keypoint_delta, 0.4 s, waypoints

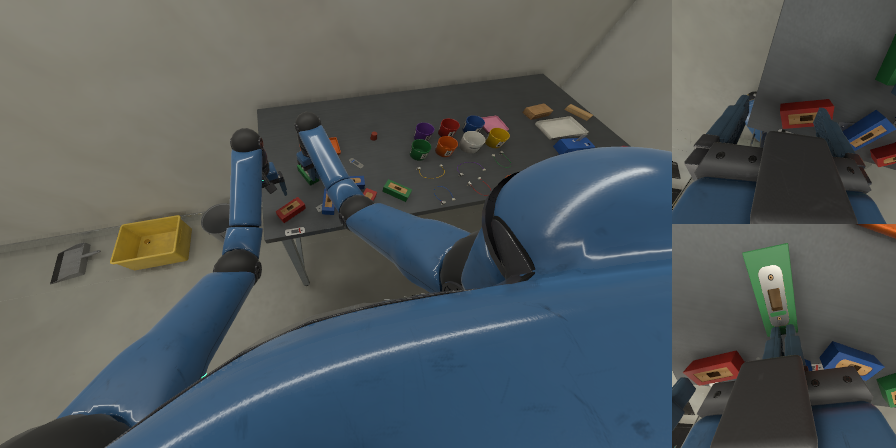R -84 666 587, 0 100 0, 81 0 58, 9. L -229 626 461, 0 100 0, 92 0 40, 94. Camera 709, 0 87 49, 100 0 0

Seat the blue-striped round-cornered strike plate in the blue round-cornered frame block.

R485489521481501486520501514 L500500500
